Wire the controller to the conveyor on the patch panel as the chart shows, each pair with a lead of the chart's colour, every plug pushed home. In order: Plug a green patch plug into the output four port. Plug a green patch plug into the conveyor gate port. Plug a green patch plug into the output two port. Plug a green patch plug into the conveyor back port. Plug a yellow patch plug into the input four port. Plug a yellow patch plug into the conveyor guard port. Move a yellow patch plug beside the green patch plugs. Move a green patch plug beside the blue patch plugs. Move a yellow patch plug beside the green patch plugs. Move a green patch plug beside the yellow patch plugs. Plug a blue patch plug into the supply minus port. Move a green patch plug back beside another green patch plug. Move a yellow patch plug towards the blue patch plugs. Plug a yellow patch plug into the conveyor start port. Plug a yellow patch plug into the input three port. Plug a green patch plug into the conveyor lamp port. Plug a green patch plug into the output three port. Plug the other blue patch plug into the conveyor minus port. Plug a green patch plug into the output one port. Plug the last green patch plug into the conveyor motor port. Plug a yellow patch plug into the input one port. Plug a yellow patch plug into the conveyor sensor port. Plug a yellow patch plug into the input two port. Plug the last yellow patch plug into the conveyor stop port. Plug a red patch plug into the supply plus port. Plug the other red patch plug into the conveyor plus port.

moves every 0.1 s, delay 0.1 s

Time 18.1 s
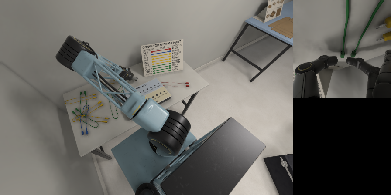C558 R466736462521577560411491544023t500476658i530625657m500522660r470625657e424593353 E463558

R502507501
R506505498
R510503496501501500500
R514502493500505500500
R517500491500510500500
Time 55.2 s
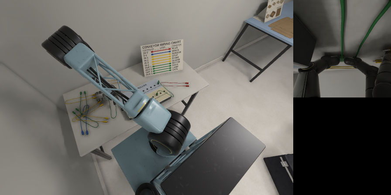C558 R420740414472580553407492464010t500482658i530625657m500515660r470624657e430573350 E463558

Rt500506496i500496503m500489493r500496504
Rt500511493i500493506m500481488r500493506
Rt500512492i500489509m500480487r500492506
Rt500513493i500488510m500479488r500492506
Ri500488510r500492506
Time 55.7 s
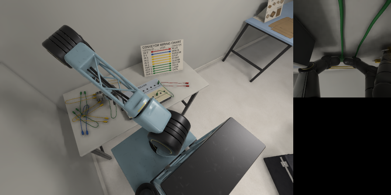C558 R420740413471580553407491463007t500483657i530622659m500513658r470616664e431573351 E463558

Rt500513493i500488509r500492505
R502502501r500492505
R502490501i500490508r500492505
R502474501i500492506r500492505
R503455501i500492506r500492505
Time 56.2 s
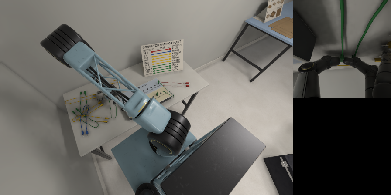C558 R420736413473580554407493463007t500483657i530615665m500513659r470604671e431568347 E463558

R504442500500500498500i500493505m500480488r500491504
R510440501498502497500m500479487r500493503
R514443503495504497500r500495502
R519452507490507496500
R525460514484511494500
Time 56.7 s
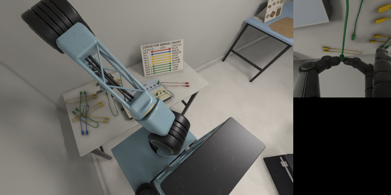C558 R426707415479584550405495468007t500483657i530607671m500513659r470595676e448541339 E463558

R525472518481513494500
R519484519481513495500
R515493519480512496500e532498532
R514497521479512497500e528506537
R514498522478514498500e527512541
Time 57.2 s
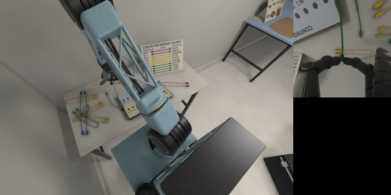C558 R436700423495597522400497491006t500483657i530607671m500513659r470595676e466535351 E463558

R517499523477515499500e527517545
R518499523476515500500
R522499521475515502500
R525499519475516504500
R531499515476516505500
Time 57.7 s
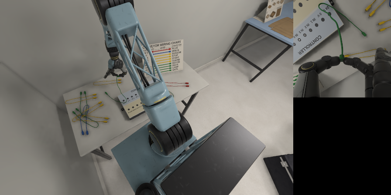C558 R446699432495598482402499519006t500483657i530607671m500513659r470595676e479545373 E463558

R536499511476516506500
R543499504477516507500
R549500499478515509500
R555500493480514509500
R558500489482514509500
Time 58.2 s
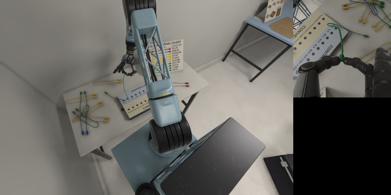C558 R467699432475584451410500544006t500483657i530607671m500513659r470595676e501556390 E463558

R560500483484513509500e550512516
R561500480486511508500e549510512
R561501477487509507500e548509509
R560502476489508507500e547508507
R551504479492506505500
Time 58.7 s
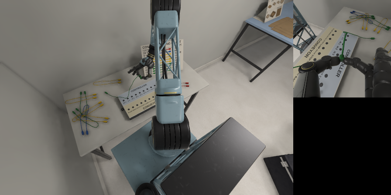C558 R498699422454566440420500561006t500483657i530607671m500513659r470595676e526560395 E463558

R537505484496503503500
R519504490498501501500
R507502496t500511494m500483490r500499501
Rt500509495m500486492r500498501
Rt500506497i500499500m500491495r500497501
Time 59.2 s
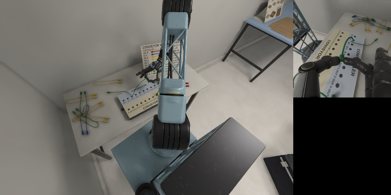C558 R508700417451562439422500563007t500483657i530607671m500513659r470594677e533561396 E463558

Rm500491496r500499500
Ri500501499
R501500501r500502499
R506501509499499501500
R513504519
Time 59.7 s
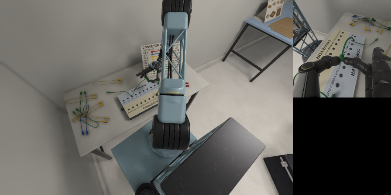C558 R509700419451561438422501563007t500483657i530602674m500513660r470593676e534562397 E463558

R515522522499499501500
R512542517499499501500
R506548509t500507496m500488493r500501500
R503540504500500501500t500509496m500486492e502534513
R501523500t500510494m500484490
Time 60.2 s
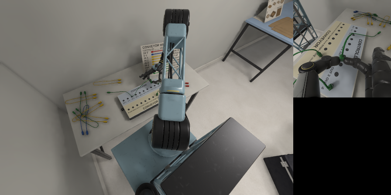C558 R514717426451559436421500561007t500483657i530603674m500513659r470595676e537581405 E463558

R499509499t500511494m500482489
R499501500r500499500
Rt500509496i500504497m500486493r500497501
Rt500506497m500490495
Rr500499500
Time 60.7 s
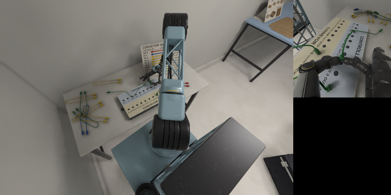C558 R514720426451560437421500562007t500483657i530601674m500513659r470593677e537583405 E463558

Ri500506496r500501500
hold
hold
hold
hold
R500501500
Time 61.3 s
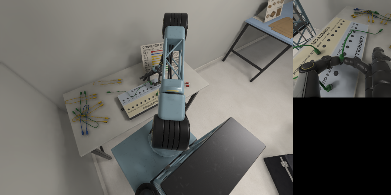C558 R514720426451560437421500562007t500483657i530602674m500513659r470594677e537583405 E463558

R500503499
R500505499
R500506499
R500506499
R500505500
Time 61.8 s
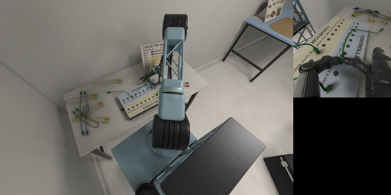C558 R514722425451560437421500562007t500483657i530602674m500513659r470594677e537584406 E463558

R500503500
R500503500
R500503499
R500503499
R500503500
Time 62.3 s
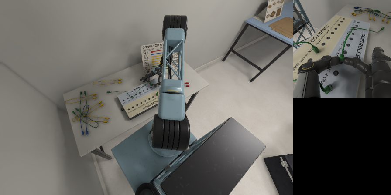C558 R514724425451560437421500562007t500483657i530602674m500513659r470594677e538586406 E463558

R500503500
R500502500
R500502499
R500503499
R500503499
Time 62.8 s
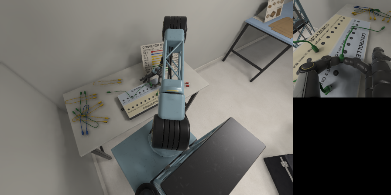C558 R514725425451560437421500562007t500483657i530602674m500513659r470594677e538587407 E463558

R500503500
R500503500
R500504500
Rt500507496i500506496m500488494r500501500
Rt500509496m500486493
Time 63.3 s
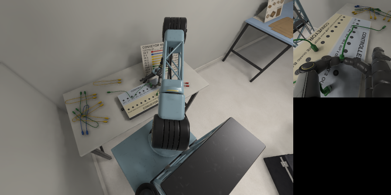C558 R514727425451560437421500562007t500483657i530602674m500513659r470594677e538588407 E463558

Rt500510495m500484491
Rt500512494m500482490
Rt500513492m500479487
R500502499t500514492m500477486
R500505499
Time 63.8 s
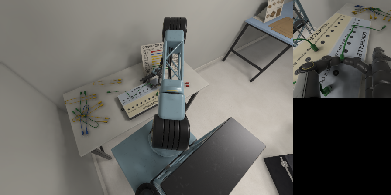C558 R514727425451560437421500562006t500484657i530603674m500513659r470595677e538588407 E463558

R500507500
R500509500
R500511500
R499512499
R499509500
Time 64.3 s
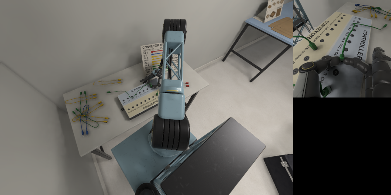C558 R514730425451560437421500562006t500484657i530603674m500513659r470595677e538591408 E463558

hold
hold
R499504499i500503498m500478487r500500499
R499500499t500509495i500509494m500485492r500509495
Rt500500499i500518487m500498498r500517491
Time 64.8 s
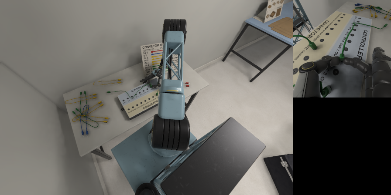C558 R514729425451560437421500562006t500484657i530603674m500513659r470596676e538590408 E463558

R499500499t500494501i500517488m500507501r500523486
Rt500493501i500512491m500509501r500519487
Rt500493501i500505496m500509501r500513490
Ri500506495m500504500r500509493
Rt500496500i500507494
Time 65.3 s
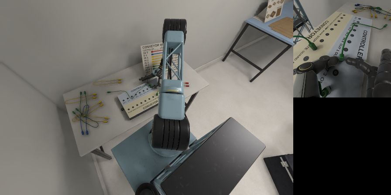C558 R514729425451560437421500562022t500477658i530619662m500522660r470623659e538590408 E463558

R501498501t500497500
R504488504t500497500m500501500
R506474509i500501499
R503457514500501500500t500500501e498472491
R494446515500503500500t500501500e494464488
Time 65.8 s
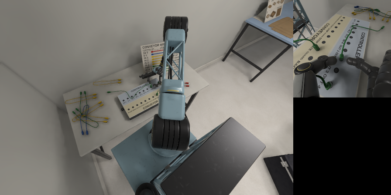C558 R515720428450560437422500562026t500474658i530624657m500522660r470623658e538584406 E463558

R474451508501506500500t500502500
R455463499502509500500
R441479491502512500500
R436490488502514500500
R435497486502515500500
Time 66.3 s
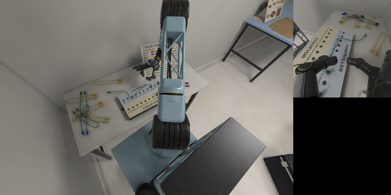C558 R492703428441562449433498575024t500475658i530625657m500523660r470623658e531565398 E463558

R435499486503515500500e479477488
R435499486504515499500
R435500486504516499500
R435500488503516499500
R435501488503516499500
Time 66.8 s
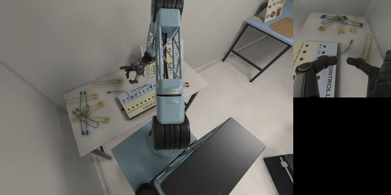C558 R458703422431565469456495590024t500476658i530625657m500523660r470623658e521555392 E463558

R435504489503516498500e480490492
R436509489503516498500e480497496
R441521492503515498500e483511505
R449535494503513498500e486527515
R463550496502509499500e491543525
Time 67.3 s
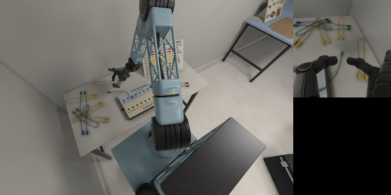C558 R427711418428569491480492598024t500476658i530625657m500523660r470623658e511557393 E463558

R476558497502505500500e494552528
R488552499501503500500
R496539499501502500500
R500521500
hold
